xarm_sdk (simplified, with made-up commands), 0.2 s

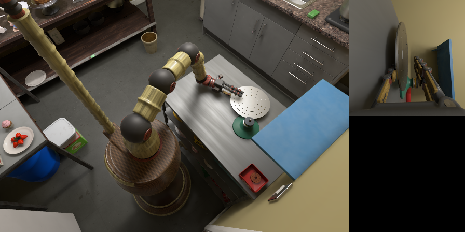R 701 -166 46, 18 -98 -10, 2 -10 100, 45. Base. Camera -89 -377 1146, 32 35 -88, 66 -75 -6
arm.set_servo_cartesian([701.4, -165.8, 46.4, 95.6, -0.1, 10.4])
arm.set_gripper_position(292)
base.move(0.0, 0.0, 0.0)

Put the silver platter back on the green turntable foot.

arm.set_servo_cartesian([701.7, -165.4, 46.7, 95.6, -0.2, 10.4])
arm.set_gripper_position(34)
base.move(0.0, -0.1, 0.0)
